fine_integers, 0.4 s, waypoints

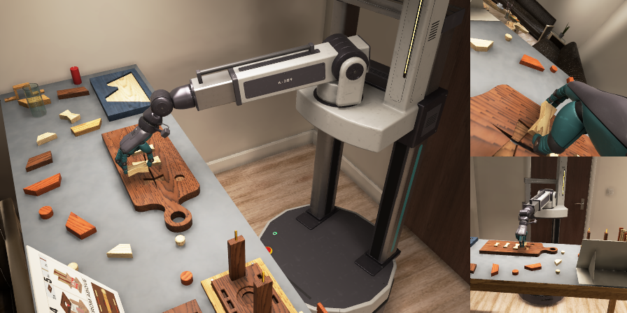R 667 -291 83, 0 1 -100, 94 -33 0, 61, tips 16 9 122, 23 86 123, 6 86 123, -8 29 64, -17 31 56. Base. Camera 1156 814 1018, -50 -61 -61, -76 64 -2
66694,-29096,8333,-25573,-18094,-76,6121,1590,946,12200,2342,8561,12289,596,8575,12272,-764,2900,6388,-1703,3117,5611,0,0,0

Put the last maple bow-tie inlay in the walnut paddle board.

62350,-27998,7832,-25921,-17467,43,4656,1624,2443,11997,2347,7672,12307,640,7785,12179,-801,2840,6338,-1646,3072,5759,14,-9,0
